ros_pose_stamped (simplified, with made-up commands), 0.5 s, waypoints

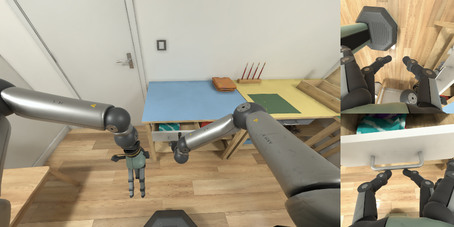R 578 -63 704, 74 0 -67, 0 -100 0, 24, tips 0 -22 145, 23 102 129, 0 20 147, -23 99 132. L 343 121 856, -11 -8 -99, 99 -1 -11, 24, tips 0 22 145, 23 -100 131, 0 -20 147, -23 -102 129. Base. Camera 138 -2 1408, 73 -2 -69, -3 -100 0
right_pose: {position: {x: 0.5776, y: -0.0630, z: 0.7044}, orientation: {x: -0.915, y: -0.001, z: -0.405, w: 0.002}}
right_gripper: {position: 0.0242}
right_thumb: {thumb_x: 0.0000, thumb_y: -0.0217, thumb_z: 0.1445}
right_index: {index_x: 0.0230, index_y: 0.1022, index_z: 0.1291}
right_middle: {middle_x: 0.0000, middle_y: 0.0202, middle_z: 0.1466}
right_ring: {ring_x: -0.0230, ring_y: 0.0990, ring_z: 0.1323}
left_pose: {position: {x: 0.3434, y: 0.1214, z: 0.8557}, orientation: {x: -0.707, y: -0.704, z: 0.068, w: 0.008}}
left_gripper: {position: 0.0243}
left_thumb: {thumb_x: 0.0000, thumb_y: 0.0218, thumb_z: 0.1453}
left_index: {index_x: 0.0230, index_y: -0.1003, index_z: 0.1313}
left_middle: {middle_x: 0.0000, middle_y: -0.0202, middle_z: 0.1466}
left_ring: {ring_x: -0.0230, ring_y: -0.1023, ring_z: 0.1291}
base: {forward: 0.0000, left: 0.0000, turn_left: 0.000}

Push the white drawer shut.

right_pose: {position: {x: 0.6337, y: -0.0609, z: 0.7060}, orientation: {x: -0.900, y: 0.000, z: -0.435, w: 0.005}}
right_gripper: {position: 0.0245}
right_thumb: {thumb_x: 0.0000, thumb_y: -0.0225, thumb_z: 0.1455}
right_middle: {middle_x: 0.0000, middle_y: 0.0203, middle_z: 0.1469}
right_ring: {ring_x: -0.0230, ring_y: 0.1034, ring_z: 0.1280}
left_pose: {position: {x: 0.3435, y: 0.1214, z: 0.8556}, orientation: {x: -0.707, y: -0.704, z: 0.068, w: 0.009}}
left_gripper: {position: 0.0237}
left_thumb: {thumb_x: 0.0000, thumb_y: 0.0221, thumb_z: 0.1455}
left_index: {index_x: 0.0230, index_y: -0.1033, index_z: 0.1283}
left_middle: {middle_x: 0.0000, middle_y: -0.0202, middle_z: 0.1469}
left_ring: {ring_x: -0.0230, ring_y: -0.1023, ring_z: 0.1290}
base: {forward: -0.0001, left: 0.0000, turn_left: 0.000}
